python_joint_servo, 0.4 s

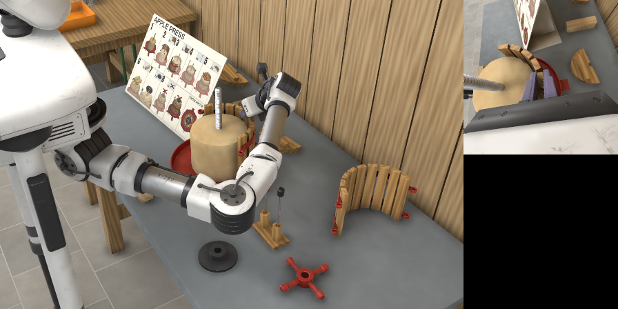R joints 61 83 -77 105 -60 73 -49, 724 77 207, -1 71 -70, 100 2 0, 12. Torso joints 575. Base. Camera 11 -989 1048, 42 67 -61, 85 -53 0
arm.servo_j([1.056, 1.454, -1.352, 1.827, -1.045, 1.270, -0.862])
arm.gripper.move(0.012)
torso.move(0.575)
base.move(0.000, 0.000, 0.000)

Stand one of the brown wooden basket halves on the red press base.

arm.servo_j([1.065, 1.454, -1.353, 1.841, -1.049, 1.262, -0.851])
arm.gripper.move(0.026)
